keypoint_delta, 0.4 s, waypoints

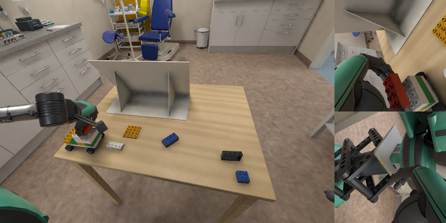R 211 248 26, -43 88 21, -44 0 -90, 76, tips 15 1 124, 24 92 125, 6 92 125, -10 40 66, -21 39 60. L -324 368 346, -46 88 8, -16 1 -99, 58, tips 15 -11 124, 24 -83 126, 7 -84 125, -10 -43 56, -22 -42 51. Base. Head 20 32. Camera 488, -5 68 73, 100 7 0

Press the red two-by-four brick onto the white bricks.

R500500500502500504498500496t500500500i500500500m500501500r500500500l500500499 L498507500502499514498500485t502470494i499516498m500514497r500501500l500500500 B500500500 E499500
